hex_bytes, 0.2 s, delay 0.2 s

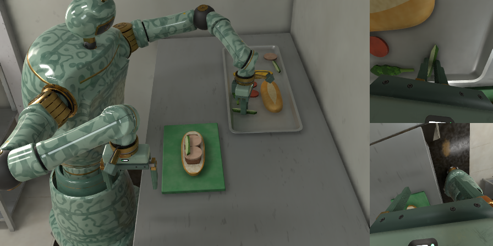R -186 816 806, 0 100 0, -100 0 6, 110. L 162 937 1280, 0 100 0, -29 0 -96, 15. Base. Camera 1774, -4 61 79, 100 6 0

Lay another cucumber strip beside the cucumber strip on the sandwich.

800800800800800800000800800800800800800E34800800800
